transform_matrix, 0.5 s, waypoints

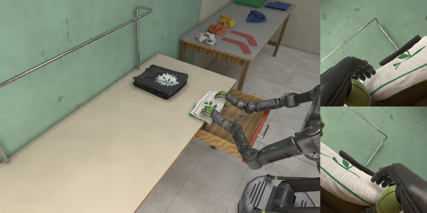R 642 -148 799, 83 7 -55, 54 4 84, 59, tips 15 10 124, 21 83 125, 4 86 125, -13 85 122, -27 87 109. L 646 47 801, 84 -7 -54, -54 5 -84, 63, tips 16 -8 124, 21 -86 125, 4 -86 125, -13 -86 122, -27 -90 109. Base. Camera 205 1360 1968, 40 -66 -63, -84 -54 3
right matrix: -0.086 0.544 0.835 0.642 0.996 0.045 0.074 -0.148 0.003 0.838 -0.546 0.799; gripper: 0.059; thumb: 0.015 0.010 0.124; index: 0.021 0.083 0.125; middle: 0.004 0.086 0.125; ring: -0.013 0.085 0.122; little: -0.027 0.087 0.109
left matrix: -0.086 -0.542 0.836 0.646 -0.996 0.046 -0.073 0.047 0.001 -0.839 -0.544 0.801; gripper: 0.063; thumb: 0.016 -0.008 0.124; index: 0.021 -0.086 0.125; middle: 0.004 -0.086 0.125; ring: -0.013 -0.086 0.122; little: -0.027 -0.090 0.109
base: 0.000 0.000 0.000

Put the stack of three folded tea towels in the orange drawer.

right matrix: -0.086 0.543 0.835 0.637 0.996 0.045 0.073 -0.148 0.002 0.838 -0.545 0.805; gripper: 0.026; thumb: 0.017 0.038 0.120; index: 0.020 0.067 0.124; middle: 0.004 0.076 0.124; ring: -0.013 0.077 0.122; little: -0.027 0.078 0.109
left matrix: -0.087 -0.541 0.836 0.640 -0.996 0.046 -0.074 0.047 0.002 -0.839 -0.543 0.805; gripper: 0.032; thumb: 0.016 -0.034 0.121; index: 0.021 -0.070 0.125; middle: 0.004 -0.076 0.124; ring: -0.013 -0.077 0.122; little: -0.028 -0.078 0.109
